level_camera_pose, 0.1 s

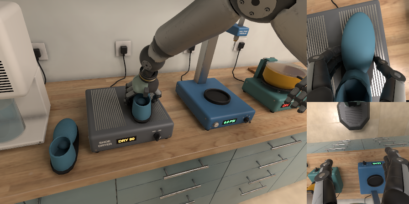R 522 290 479, 0 100 0, -95 0 -32, 126, tips 0 -75 145, 23 74 147, 0 74 147, -23 74 147. L -16 415 612, -13 91 41, 99 10 10, 77, tips 0 51 145, 23 -47 147, 0 -43 147, -23 -52 147. Camera 525, 4 57 82, 100 -8 0
R631572370500600500405500468126t500500500i500500500m500500500r500500500 L496604403487591541599510510077t500500500i500500500m500500500r500500500

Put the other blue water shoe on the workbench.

L496604403487590541599510510074t500501500i500499500m500505500
